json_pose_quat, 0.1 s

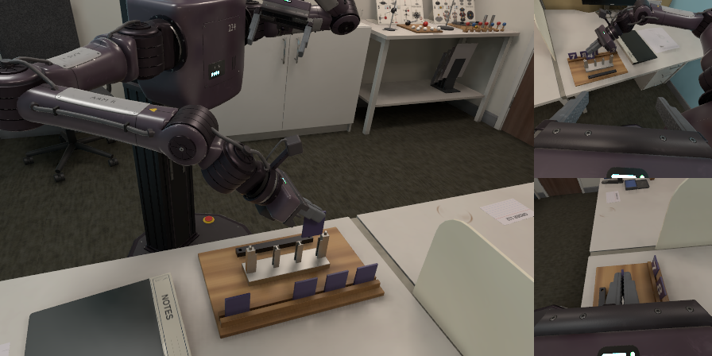R 544 -287 139, 53 60 -60, 75 -66 0, 3. L 299 -23 354, 19 -77 -61, -93 -34 13, 110. Base. Camera 722 -832 575, -39 74 -54, 87 49 6
{"right": {"position": [0.544, -0.287, 0.139], "rotation": [0.184, -0.816, -0.368, -0.407], "gripper": 0.003}, "left": {"position": [0.299, -0.023, 0.354], "rotation": [0.299, 0.752, -0.492, 0.322], "gripper": 0.110}, "base": [0.000, 0.000, 0.000]}

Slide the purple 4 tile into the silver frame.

{"right": {"position": [0.544, -0.287, 0.138], "gripper": 0.000}}
